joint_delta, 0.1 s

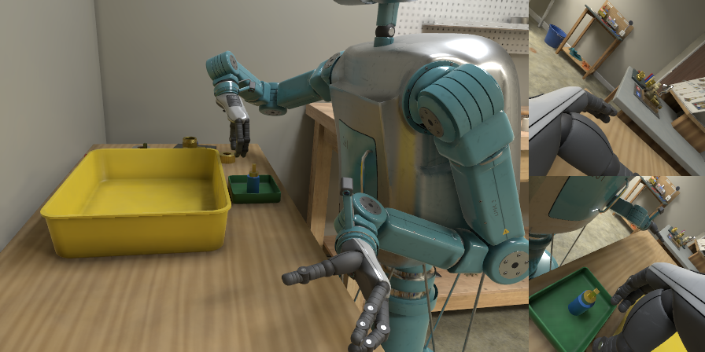R joints 58 59 -32 125 106 -88 -43, 394 -210 113, 1 0 -100, -18 98 0, 48, tips 15 15 124, 21 79 125, 4 78 125. L joints -19 -1 -6 144 105 74 -22, 362 399 78, 88 46 -13, 47 -87 17, 96, tips 15 12 123, 21 -106 124, 4 -106 125. Torso joints 168. Base. Camera 522 797 390, -19 -93 -33, -98 18 4

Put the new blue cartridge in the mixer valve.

R499472479559504494517501t500499500i500500500m500501500 B500500500
